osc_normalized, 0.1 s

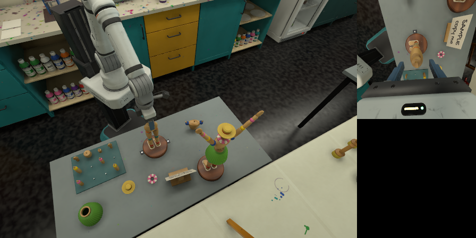R 460 -128 985, 0 0 -100, 89 -45 0, 68. Base. Camera 843 -414 1662, -35 46 -82, 79 61 1

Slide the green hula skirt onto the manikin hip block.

[-0.022, -0.078, 0.008, 0.000, 0.000, 0.000, -0.23, 0.000, 0.000, 0.000]
